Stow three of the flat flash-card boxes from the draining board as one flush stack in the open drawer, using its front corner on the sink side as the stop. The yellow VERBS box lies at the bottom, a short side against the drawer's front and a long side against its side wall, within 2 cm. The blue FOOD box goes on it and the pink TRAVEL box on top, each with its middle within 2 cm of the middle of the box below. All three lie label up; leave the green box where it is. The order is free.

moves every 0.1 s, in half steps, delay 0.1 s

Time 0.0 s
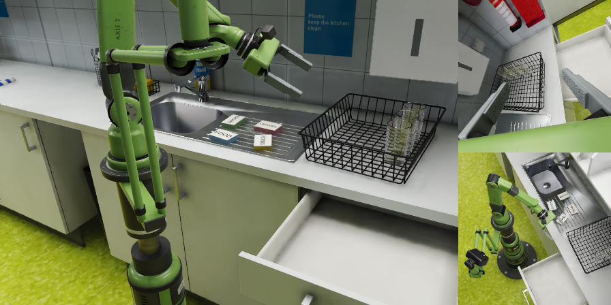C527 R536577490583554486464532412104

hold
R500500500515510498500
R500500500539526494500
R500500500562540491500
R500500500576550488500
R500500500584556486500
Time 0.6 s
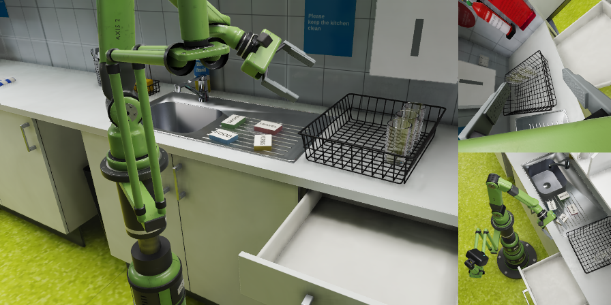C527 R536577490583555486451557434104

R500500500588558486500
R500500500583554488500
R500500500573546489500
R495510511557536495500
R486526527541526502500
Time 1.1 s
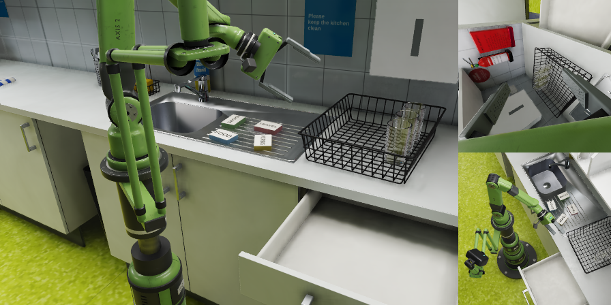C527 R536577490583554487446584509104

R480540544535520508500
R476548551534518509500
R474550554535520512500
R473552556534522514500
R474552557532522513500
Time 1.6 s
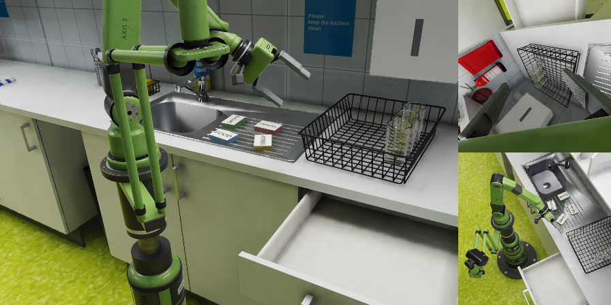C527 R531587501576564490446572544104

R474554557532522513500
R473554556531524514500
R471554558531526514497
R471554558529528513500
R473554559529528513500
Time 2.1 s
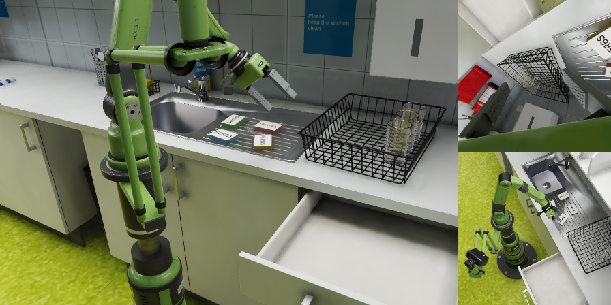C527 R524600515567574493452550572104

R471554558527528514500
R471552558527528514500
R473552556527530514500
R474552557527532514500
R475554555524532515500
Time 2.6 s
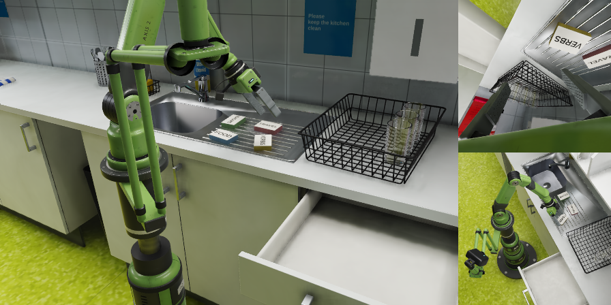C527 R518614530557582495470526592101

R475554555522532514500
R478556550521532511500
R484556544521534511500
R493556534519534512500
R504552521515534509500
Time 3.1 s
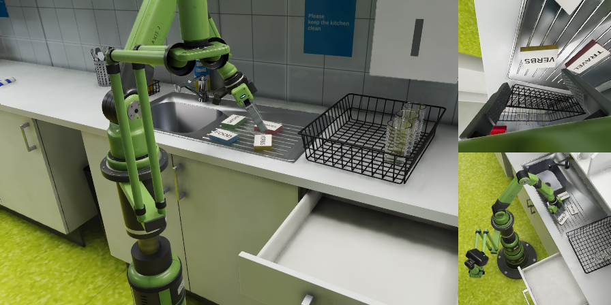C527 R513627542547588496496506600101

R506538509510526506500
R505520503505514503500
hold
R502500501502500501500
hold
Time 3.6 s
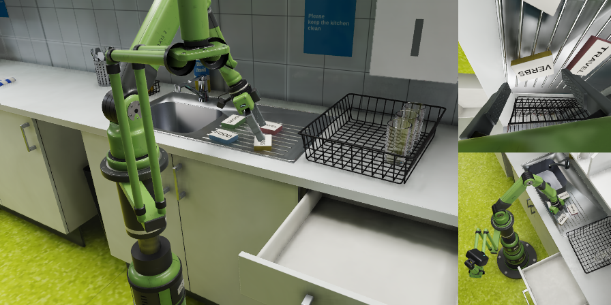C527 R514634544542590495511500599101

hold
R500504500
R504522500
R510542504499498502500
R514546504
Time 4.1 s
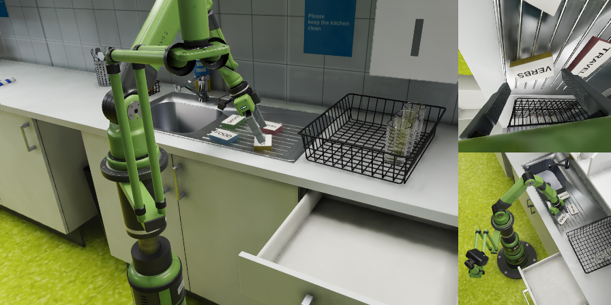C527 R514636544542591496511500599101

R513538501
R510522499
hold
hold
R500500500500500500475
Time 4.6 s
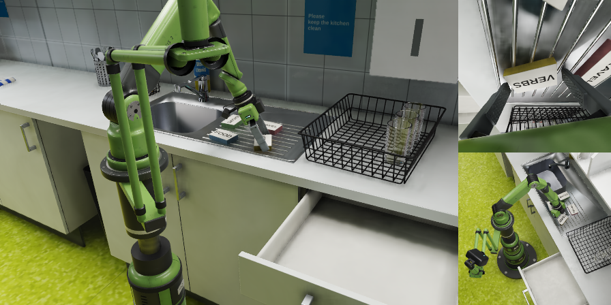C527 R517643545542591496510500599101

hold
hold
hold
hold
hold
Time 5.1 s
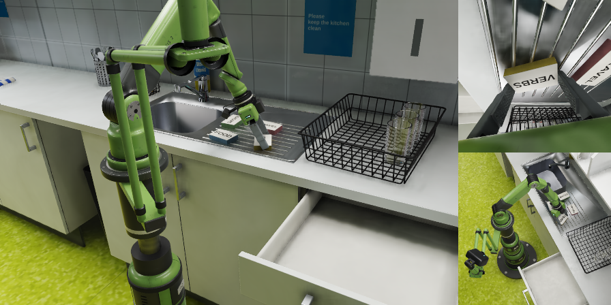C527 R517643545542591496510500599082

R500500500500500500493
R500500500500500500504
hold
hold
hold
hold
